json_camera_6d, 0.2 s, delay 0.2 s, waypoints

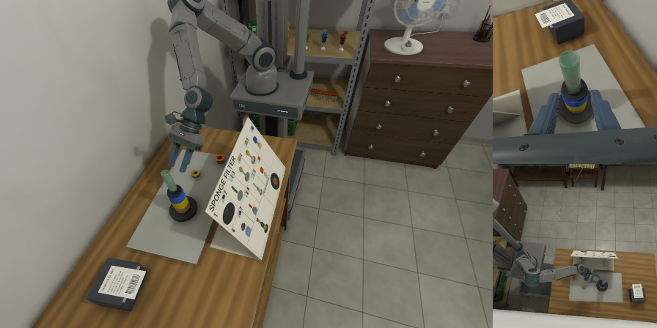R -226 6 845, -34 93 15, -83 -37 41, 41. Base. Camera 824, -9 -66 -75
{"arm": {"position": [-0.226, 0.006, 0.845], "rotation": [-0.435, -0.012, -0.900, -0.834, -0.372, 0.408], "gripper": 0.041}, "base": [0.000, 0.000, 0.000]}

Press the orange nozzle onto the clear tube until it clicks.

{"arm": {"position": [-0.223, -0.035, 0.920], "rotation": [-0.502, -0.023, -0.864, -0.772, -0.438, 0.460], "gripper": 0.060}, "base": [0.000, 0.000, 0.000]}
